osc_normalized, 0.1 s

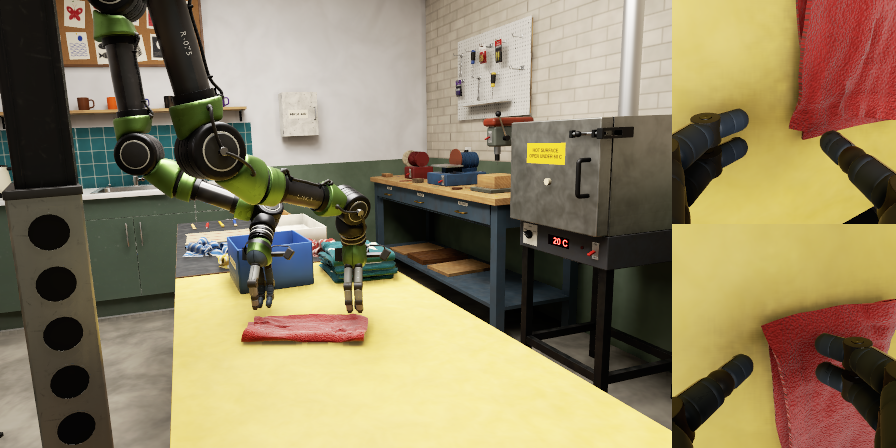R 473 -167 844, -14 -23 -96, -60 -75 27, 45, tips 0 -31 145, 12 30 147, -12 30 146. L 298 -10 844, -15 -23 -96, -60 -75 27, 52, tips 0 35 146, 12 -34 147, -12 -34 147. Base. Camera -111 -1113 1227, 49 86 -17, 86 -50 -4

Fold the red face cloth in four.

[0.003, 0.005, 0.062, 0.045, -0.038, -0.002, 0.29, 0.000, 0.000, 0.000, 0.000, 0.000, 0.000, 0.000, 0.000, 0.000, 0.014, 0.022, 0.069, 0.049, -0.034, -0.002, 0.18, 0.000, 0.000, 0.000, 0.000, 0.000, 0.000, 0.000, 0.000, 0.000, 0.000, 0.000, 0.000]
